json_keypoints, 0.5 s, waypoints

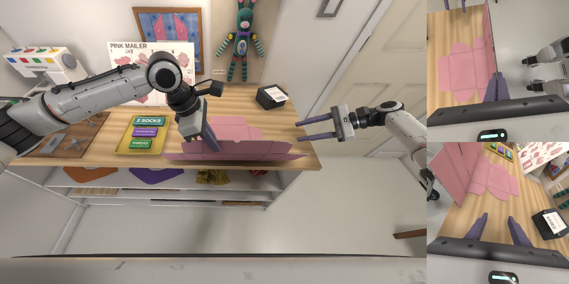R 582 -366 64, 25 75 -61, 95 -8 29, 60. L 426 -8 165, -1 -39 -92, -100 1 1, 3. Base. Head 0 52. Camera 140 1 552, 62 0 -79, 0 -100 0
{"right": {"points": [551.2, -456.1, 137.2, 543.8, -363.1, 51.8, 619.7, -369.6, 75.3]}, "left": {"points": [427.6, 39.4, 275.5, 414.8, -7.8, 165.3, 437.8, -8.1, 165.1]}, "base": [0.0, 0.0, 0.000], "head": [0.000, 0.909]}

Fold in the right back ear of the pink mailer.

{"right": {"points": [557.5, -446.0, 136.0, 545.5, -352.2, 51.1, 625.8, -358.6, 74.0]}, "left": {"points": [475.2, 38.2, 157.2, 413.9, -5.8, 63.3, 431.7, -6.1, 54.1]}, "base": [0.4, -0.1, 0.000]}
